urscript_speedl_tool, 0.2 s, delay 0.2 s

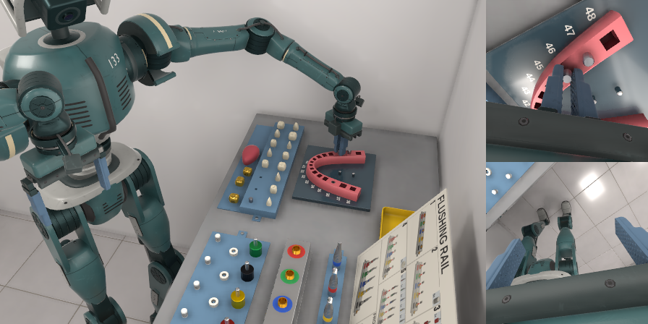R -311 553 610, 0 100 0, -67 0 -75, 110. L 275 868 1162, 0 100 0, 58 0 -82, 11. Base. Camera 923, -2 62 79, 100 3 0

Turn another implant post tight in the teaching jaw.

speedl(in_tool([0.000, 0.000, 0.000, 0.00, 0.00, 0.00]), a=5) # right
rq_move(0) # right
speedl(in_tool([0.001, 0.002, 0.001, 0.00, 0.00, 1.93]), a=5) # left
rq_move(195) # left
set_base([0.000, 0.000, 0.00])
